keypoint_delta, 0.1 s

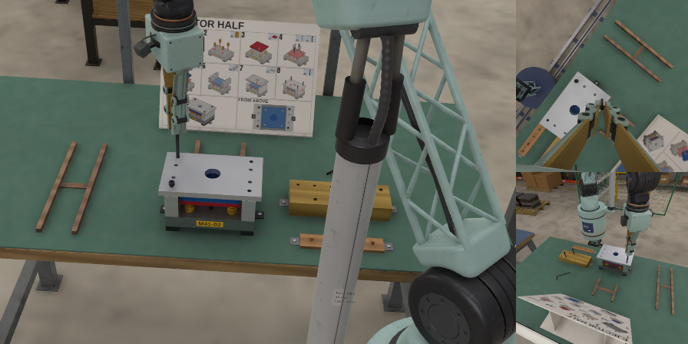R -137 852 1226, 0 100 0, -47 0 88, 10. Base. Camera 1069, 3 63 78, 100 -5 0

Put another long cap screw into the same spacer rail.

R500520500494501509504501491 B500500500
